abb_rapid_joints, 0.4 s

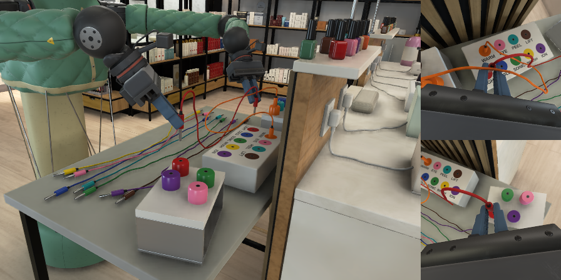R joints 85 47 -80 81 94 -57 -16, 1004 -275 215, 44 45 -78, 73 -68 2, 12. L joints 88 42 -90 98 63 -55 40, 940 129 171, 59 -27 -76, -41 -91 0, 12. Torso joints 616. Camera 1424 -696 425, -57 72 -39, 77 63 4
T_ROB_R: MoveAbsJ [85.1,46.9,-79.9,81.0,94.5,-57.3,-16.3], vmax, fine, tool0;
T_ROB_R: g_MoveTo 11.8;
T_ROB_L: MoveAbsJ [87.7,42.1,-89.8,98.2,63.1,-55.3,39.7], vmax, fine, tool0;
T_ROB_L: g_MoveTo 11.6;
Set_torso [616.2];

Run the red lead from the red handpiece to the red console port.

T_ROB_R: MoveAbsJ [83.1,46.9,-80.0,80.8,94.9,-55.3,-17.0], vmax, fine, tool0;
T_ROB_R: g_MoveTo 0.0;
T_ROB_L: MoveAbsJ [85.5,42.0,-90.5,97.9,60.7,-53.5,40.4], vmax, fine, tool0;
T_ROB_L: g_MoveTo 0.0;
